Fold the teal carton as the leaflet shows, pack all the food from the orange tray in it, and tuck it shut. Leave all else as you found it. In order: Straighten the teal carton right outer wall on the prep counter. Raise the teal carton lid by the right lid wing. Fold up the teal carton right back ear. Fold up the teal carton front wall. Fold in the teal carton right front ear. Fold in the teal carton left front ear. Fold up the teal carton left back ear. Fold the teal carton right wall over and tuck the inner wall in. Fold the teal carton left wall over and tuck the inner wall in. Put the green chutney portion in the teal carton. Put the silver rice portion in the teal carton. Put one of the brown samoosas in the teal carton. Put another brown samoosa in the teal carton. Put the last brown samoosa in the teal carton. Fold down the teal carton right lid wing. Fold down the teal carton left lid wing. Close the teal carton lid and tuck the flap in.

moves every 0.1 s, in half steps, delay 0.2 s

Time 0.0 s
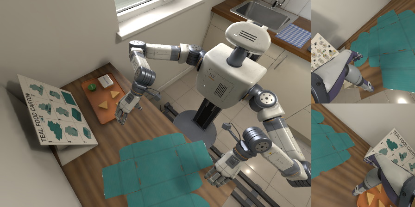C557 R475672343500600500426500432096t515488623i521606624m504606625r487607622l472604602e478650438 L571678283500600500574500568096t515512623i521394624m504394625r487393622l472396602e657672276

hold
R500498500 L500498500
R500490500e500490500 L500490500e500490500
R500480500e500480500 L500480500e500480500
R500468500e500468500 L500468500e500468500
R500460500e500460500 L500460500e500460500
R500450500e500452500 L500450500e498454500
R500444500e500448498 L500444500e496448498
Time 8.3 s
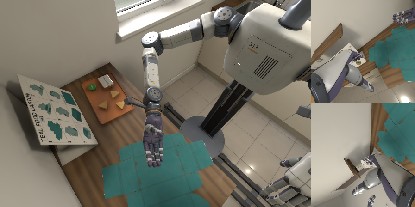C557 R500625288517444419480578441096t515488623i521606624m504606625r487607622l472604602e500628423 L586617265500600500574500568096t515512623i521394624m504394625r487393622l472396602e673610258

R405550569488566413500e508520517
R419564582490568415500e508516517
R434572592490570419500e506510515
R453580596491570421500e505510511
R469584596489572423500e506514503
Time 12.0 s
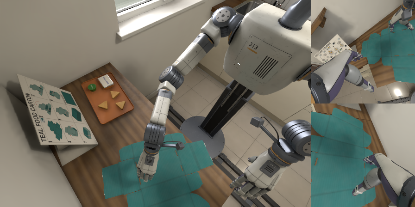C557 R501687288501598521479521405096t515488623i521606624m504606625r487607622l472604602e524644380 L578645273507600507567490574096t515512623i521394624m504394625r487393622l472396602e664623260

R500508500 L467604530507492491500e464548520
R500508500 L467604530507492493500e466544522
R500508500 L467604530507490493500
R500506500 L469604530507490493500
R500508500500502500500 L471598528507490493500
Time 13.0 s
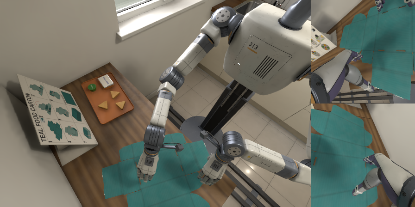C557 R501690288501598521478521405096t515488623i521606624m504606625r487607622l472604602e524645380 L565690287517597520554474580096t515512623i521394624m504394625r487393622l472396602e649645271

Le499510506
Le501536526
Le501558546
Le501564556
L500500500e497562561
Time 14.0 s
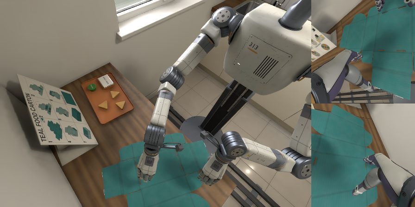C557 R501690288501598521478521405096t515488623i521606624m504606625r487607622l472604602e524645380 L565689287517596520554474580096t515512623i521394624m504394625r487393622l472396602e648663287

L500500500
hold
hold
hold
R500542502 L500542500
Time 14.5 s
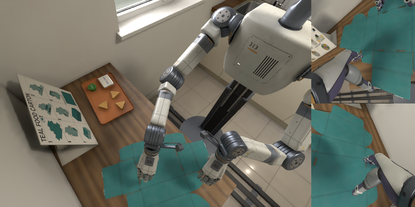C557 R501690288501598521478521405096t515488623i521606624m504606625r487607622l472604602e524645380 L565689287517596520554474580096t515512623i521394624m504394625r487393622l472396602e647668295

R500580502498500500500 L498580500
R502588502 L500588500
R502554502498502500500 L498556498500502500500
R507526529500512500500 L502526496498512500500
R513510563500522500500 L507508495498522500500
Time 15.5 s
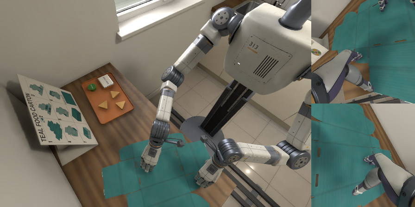C557 R505704301504598519461519410096t515488623i521606624m504609625r487607622l472604602e527658395 L566704285520597515567476570096t515512623i521394624m503396625r487393622l472396602e654668295

R549506575504532498500m500496501 L507504491504530498500m501494500
R554506568504532498500 L505504489502530498500m501494500
R560506563504532498500m500495501 L505506489502530498500m501493500
R565506559504532498500 L505506487502530498500
R565506553504530498500 L505506489502530498500m501492499
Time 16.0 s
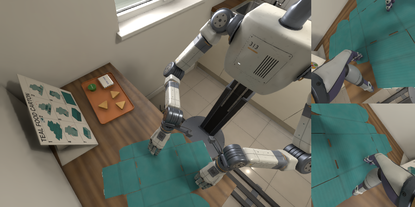C557 R515704317509598516441518421096t515488623i521606624m504608625r487607622l472604602e532666412 L568704283523597510581475554096t515512623i521394624m504397625r487393622l472396602e658665290

R542506533504520498500 L503506492502520498500m501491499
R518506514 Lm501491499
R502506504m500497502 Lm501491499
Lm500491499
Rm499497501 Lm500490498
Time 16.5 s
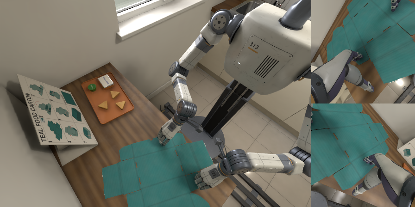C557 R528704329512598514425518436096t515488623i521606624m504606625r487607622l472604602e540671419 L569703280525597505590475536096t515512623i521394624m505396626r487393622l472396602e661662287

R483494494504502496500t500511501i500489501m500487500r500488500l500491505
R452474482504504498500m500488499 L498506500m499491498
R418464467502508500500t500514500i500487500m500489499r500489500l500491504
R401478459500512502500t500505501i500498500m499500500r500495500
R390498456498514504500t500519500i500491500m500495500r500495500l500496501e464470454
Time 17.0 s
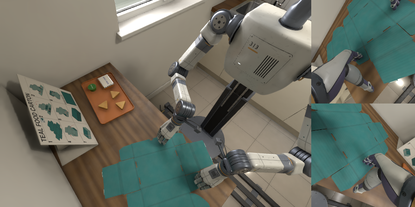C557 R525702328513598515424520437084t515497624i521596626m504596625r488597622l472597606e538670417 L569703280524597505590475536096t515512623i521394624m505392625r487393622l472396602e661662287

R388506455498516504500t500508500i500496500m500497500e466468454 Lm500494499
R386506455496516504500t501518499i500490500m500494500 L500504500
R386504455496516504500t500492500i500502500m500499500 Lm500495500
R386506457497516506500
R388506457499516506500 Lm500496500
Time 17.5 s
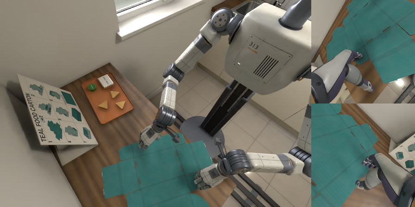C557 R499700317513598513417518447059t515514625i521586625m504590625r488590622l472591608e530663405 L569703280525597505590475536096t515512623i521394624m504392625r487393622l472396602e661662287

R390508456499514506500
R394510458499514506500i500501500 Lm500497499
R418518469499512506500
R455528481 L500504500m499498500
R497532510498504502500 Lm499498500
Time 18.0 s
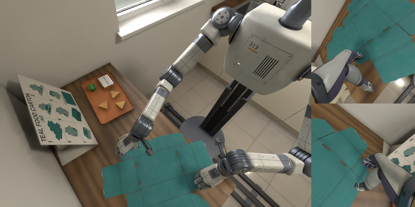C557 R472702307511599511411514457070t515505625i521589625m504590625r488590622l472591608e524651388 L569703280525597505590475536096t515512623i521394624m504392625r487393622l472396602e661662287

R523520544498508502500
R537508572498512502500
R542504582500514500500e505554594 Lm499498500
R544504581502514498500 Lm500499500
R544504579502514498500i500498500
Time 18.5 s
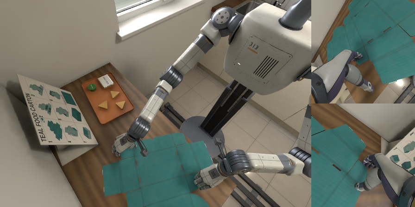C557 R470706312509599508408511464071t515505625i521591625m504590625r488590622l472591608e525654392 L569703280525597505590475535096t515512623i521394624m504392625r487393622l472396602e661662287

R548502579502514498500i500497500 Lm501499500
R549504577502514498500 Lm501499500
R553504574502514498500i500497500
R555504572500514498500i500497500 Lm501499500
R558504568502512500500
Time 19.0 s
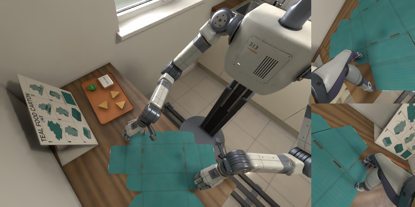C557 R481706331510599507404512475071t515505625i521590625m504590625r488590622l472591608e529664412 L569703280525597505590475536096t515512623i521394624m503393625r487393622l472396602e661662287

R558502562502512500500
R557502556502512498500e524512552 Lm501499501
R554502550502512498500i500497501
R543504539502508498500
R522504520
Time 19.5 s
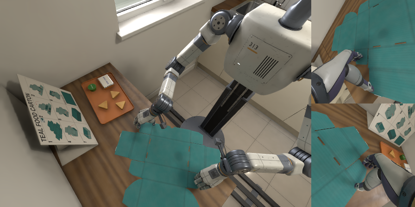C557 R495706347511599506402511486070t515505625i521589625m504590625r488590622l472591608e536669428 L569703280525597505590475536096t515512623i521394624m504393625r487393622l472396602e661662287

R507504505 Lm500499500
hold
Ri500498500
R498500496t500504500i500495500m500494500r500494500l500492501 Lm500499500
R486480482500488498500t500510499i500489499m500488500r500488500l500491501
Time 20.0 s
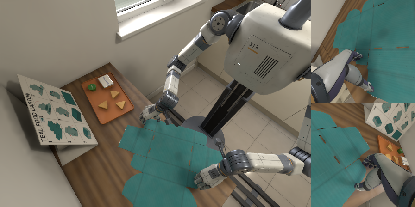C557 R501706352511599506401512490070t515505625i521589626m504590625r488590622l472591608e538670432 L569703280525597505590475536096t515512623i521394624m504394626r487393622l472396602e661662287

R469460461500474498500t500510500i500489500m500488500r500489500l500492501
R457462441500456496500t500508500i500502500m500495500r500495500l500495500
R453484429502444496500t500503500m500497500r500497500
R455500425500438496500t500498500i500501500m500500501
R455504423498438496500t500507499i500490499m500498499r500499500 Lm500499499
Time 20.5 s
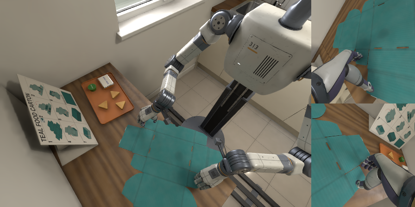C557 R496701346512599508404513474049t515515625i521580626m504578625r488578622l472581609e533667428 L569703280525597505590475536096t515512623i521394624m504393626r487393622l472396602e661662287

R455504423498438496500t500502500i500496500m500499500
R455502423498438496500i500496500
R454502421500436498500
R457504423498438498500 Lm500500501
R457508425498438496500
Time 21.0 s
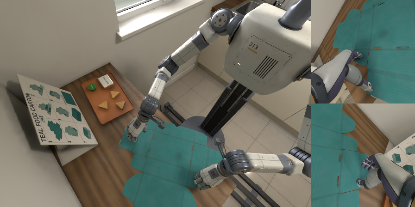C557 R485701328510599513431516430045t515518624i521579625m504576625r488577622l472579609e522659417 L569704280525597505590475536096t515512623i521394624m504393624r487393622l472396602e661662287

R460514432498444496500
R475522457498462498500
R493532491
R516526534500506500500
R532512565500518500500
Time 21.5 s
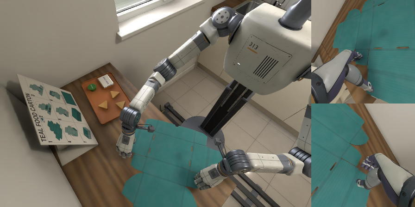C557 R475703311506599516471517406044t515518624i521577625m504576625r488577622l472579609e517649398 L569703280525597505590475535096t515512623i521394624m504394625r487393622l472396602e661662287

R544502581500524500500 Lm500499500
R550504585500526500500i500499500
R554504580500530500500
R557502576502530500500i500498500e523524590 Lm500498500
R563502571502530498500e526520582
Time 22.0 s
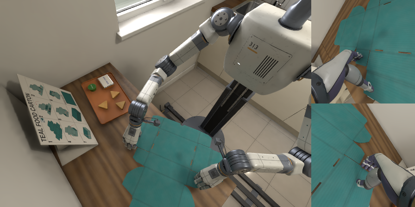C557 R481706323507599515462516409045t515518624i521577625m504576625r488577622l472579609e520657416 L569703280525597505590475535096t515512623i521394624m504394625r487393622l472396602e661662287

R564504569502530498500e529518575
R568504565502530498500
R567502559502528500500 Lm499498501
R562502549502524500500
R553502538502522498500
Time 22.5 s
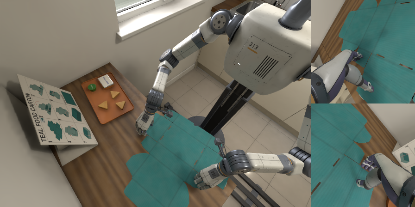C557 R498706342511599512438516423044t515517624i521577625m504576625r488577622l472579609e527662436 L569703280525597505590475535096t515512623i521394624m504394625r487393622l472396602e661662287

R546502531502518498500i500498500
R541504525502516498500
R528504517502510500500 Lm499498499
hold
R502502502 Lm500499499
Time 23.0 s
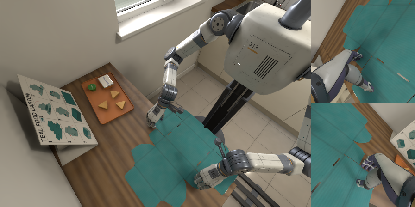C557 R511706352513599510426517435044t515517624i521576625m504576625r488577622l472579609e535665445 L569703280525597505590475535096t515512623i521394624m504394626r487393622l472396602e661662287

hold
hold
R480472488497506488500 L492474517502496502500
R461446474493512477500 L482450536503492506500m500499501
R441448465490520463500i500501500 L475454565503486512500m500501501
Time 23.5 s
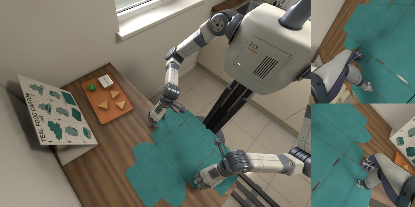C557 R513706353513599511424517437044t515517625i521576625m504576625r488577622l472579609e536666445 L569704280525597505590475535096t515512623i521394624m504393625r487393622l472396602e661662287

R438474465486526453500 L478486587504482516500
R436490465486530447500 L482506605504478520500m500501500
R438494465484530448500 L484508605503478522500
R438494465484528448500 L486510604503478522500
R438496467484528448500 L486510600503478522500
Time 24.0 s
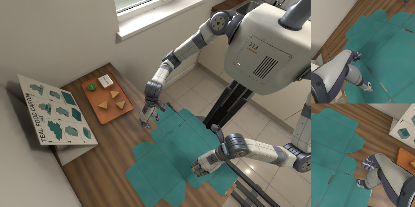C557 R501698345544590497423536448044t515517625i521576625m504576625r488577622l472579609e530664435 L564697297513599510587483546096t515512623i521394624m504393626r487393622l472396602e659668294

R438498467486530447500 L484510603505478522500
R440500467486530447500 L484512605504478520500e504530582
R442500467486530447500 L484514603502478520500e504524584
R442498467484530448500 L485516594500480520500e508520584
R442500467486530449500 L490528566496486519500e518512564
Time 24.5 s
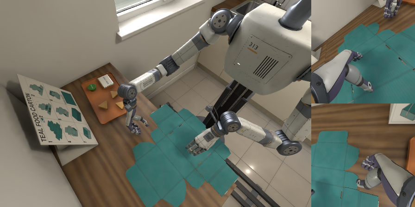C557 R487696335575560472434563459044t515517625i521576625m504576625r488577622l472579609e524661419 L560700322493599514579497562096t515512623i521394624m504393625r487393622l472396602e660677314

R446502468486528453500 L496538537490492515500e525506537
R465506478492520469500 L502534514486496516500
R487512491 L505520507484498520500
R500514500502502498500 L509512505482500522500
R500512502 L509510505480500522500
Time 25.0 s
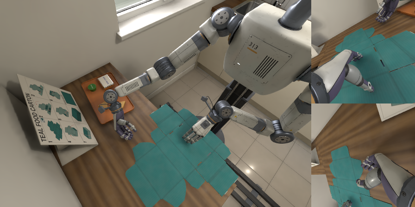C557 R475694327583522448455581462044t515517625i521576625m504576625r488577622l472579609e516650403 L557706337476597507571512569096t515512623i521394624m504393625r487393622l472396602e665680328

R500512502 L507512505480500522500
R502514498 L504512504482500520500
R516510480 L502508502489502513500
R532504462
R544500448 L500500500498500502500
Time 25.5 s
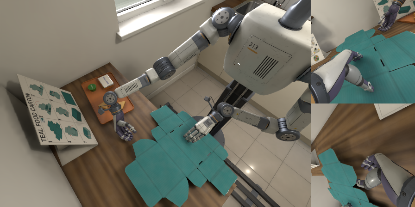C557 R475697327583521448456582463044t515517625i521576625m504576625r488577622l472579609e516649402 L558708338459591493566536566096t515512623i521394624m504393625r487393622l472396602e673678330

R544500447
R544500447
R539500453
R527500469
R511500487
